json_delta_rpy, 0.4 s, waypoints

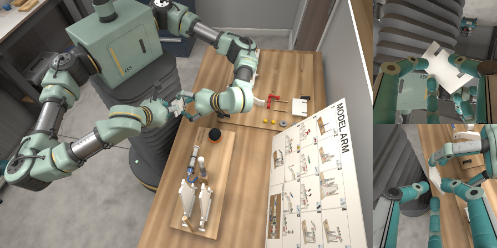R 361 -62 218, -27 69 -67, 89 -7 -44, 24, tips 0 -20 147, 17 10 147, -17 10 147. L 352 13 171, -85 -24 -48, 51 -62 -60, 40, tips 0 33 146, 18 -10 143, -23 -21 146. Base. Camera 807 -303 799, -49 33 -81, 69 71 -13

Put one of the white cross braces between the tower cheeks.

{"right": {"position": {"x": -7.7, "y": 18.4, "z": -16.0}, "rotation": {"roll": -1.1, "pitch": -0.1, "yaw": -0.6}, "thumb": {"thumb_x": 0.0, "thumb_y": 0.0, "thumb_z": 0.7}, "index": {"index_x": 0.3, "index_y": 0.1, "index_z": 0.1}, "middle": {"middle_x": -0.2, "middle_y": 0.2, "middle_z": 0.1}}, "left": {"position": {"x": 0.3, "y": -0.2, "z": 0.0}, "grip": 0.18, "thumb": {"thumb_x": 0.0, "thumb_y": -9.4, "thumb_z": -3.0}, "index": {"index_x": -0.3, "index_y": 0.1, "index_z": -0.1}, "middle": {"middle_x": 7.7, "middle_y": 11.3, "middle_z": -4.1}}}
